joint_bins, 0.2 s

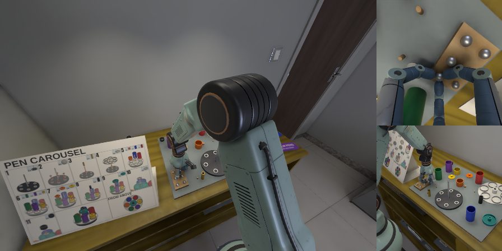R joints -10 24 115 -2 35 -79, 425 73 24, 0 0 -100, 0 100 0, 17, tips 0 -17 133, 14 8 133, -14 8 133. Torso joints 293. Base. Camera 51 177 649, 72 -30 -62, -38 -93 0

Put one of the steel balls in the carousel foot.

128 128 128 128 128 128 16 128 130 128 125 127 128 131 127 128 128 128 128 128
